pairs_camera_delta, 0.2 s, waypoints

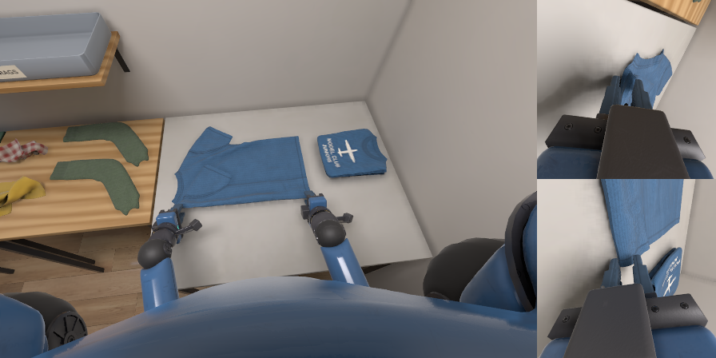R 140 65 827, -9 -35 93, -8 -93 -36, 22. L -300 108 800, -9 -35 93, -8 -93 -36, 22. Base. Camera 1563, 0 -49 -87

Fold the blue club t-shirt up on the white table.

R: position x=+2 y=+7 z=-11 rotation rx=-0.5 ry=+0.0 rz=+0.0 grip=+3 | L: position x=+1 y=+7 z=-11 rotation rx=-0.5 ry=+0.0 rz=+0.0 grip=+3 | base forward=+0 left=+0 turn_left=+0.0
